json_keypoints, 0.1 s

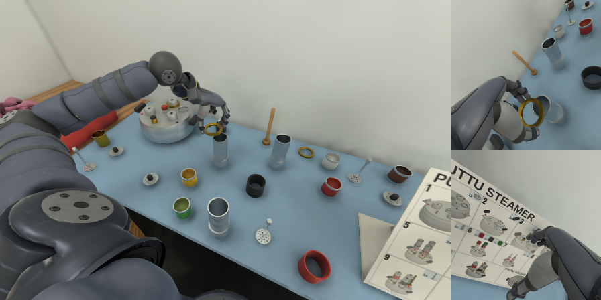R 450 -401 239, 0 0 -100, 100 0 0, 96, tips 15 -12 123, 21 106 124, 4 106 125, -13 107 122, -28 104 102. L 474 342 178, 0 -1 -100, -93 38 -1, 53, tips 14 -9 125, 24 -77 125, 6 -77 125, -10 -43 56, -22 -42 51. Base. Head 35 45. Camera 117 47 534, 58 41 -71, 57 -82 0
{"right": {"points": [450.4, -400.8, 359.3, 392.4, -400.7, 239.3, 508.4, -400.7, 239.2], "thumb": [15.0, -12.0, 123.1], "index": [21.1, 105.6, 124.2], "middle": [4.0, 106.3, 125.3], "ring": [-12.5, 106.7, 121.6], "little": [-28.1, 104.4, 102.2]}, "left": {"points": [473.5, 342.2, 297.6, 440.3, 355.3, 177.4, 507.7, 327.7, 177.8], "thumb": [13.9, -9.3, 124.6], "index": [23.8, -77.1, 125.3], "middle": [6.1, -77.1, 125.2], "ring": [-10.0, -43.1, 55.7], "little": [-21.7, -41.7, 51.3]}, "base": [0.0, 0.0, 0.000], "head": [0.612, 0.787]}

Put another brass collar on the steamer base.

{"right": {"points": [450.5, -400.8, 359.2, 392.5, -400.8, 239.2, 508.5, -400.8, 239.2], "thumb": [14.9, -12.0, 123.1]}, "left": {"points": [473.3, 384.3, 300.2, 447.1, 394.0, 179.9, 501.7, 374.8, 180.4], "thumb": [14.1, -20.5, 124.3], "index": [22.9, -71.5, 124.4], "middle": [6.0, -71.6, 124.8], "ring": [-10.3, -42.6, 55.8], "little": [-21.0, -40.9, 51.8]}}
